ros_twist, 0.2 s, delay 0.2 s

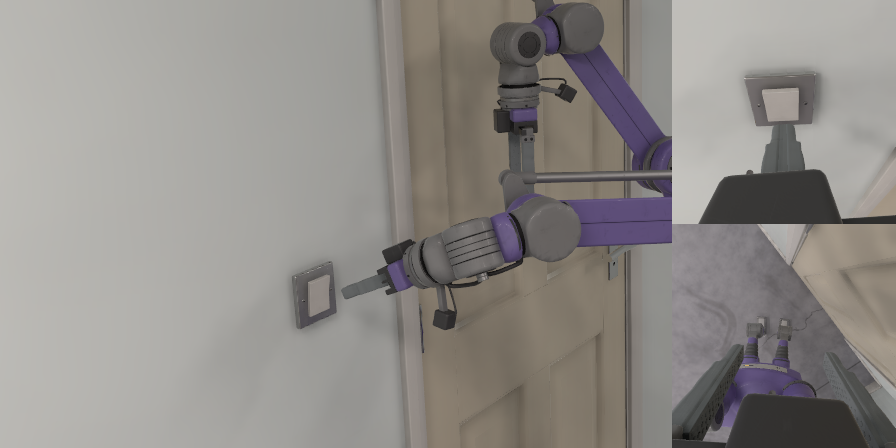R 342 -72 1296, 0 0 -100, 0 -100 0, 80. L 648 125 1211, 66 -63 -40, -68 -73 2, 0. Camera 714 1571 1701, -3 -97 -26, -100 6 -8

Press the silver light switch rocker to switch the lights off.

right_twist: {linear: {x: 0.000, y: 0.000, z: 0.000}, angular: {x: 0.00, y: 0.00, z: 0.00}}
right_gripper: {position: 0.080}
left_twist: {linear: {x: 0.033, y: -0.029, z: 0.004}, angular: {x: 0.00, y: 0.00, z: 0.00}}
left_gripper: {position: 0.000}
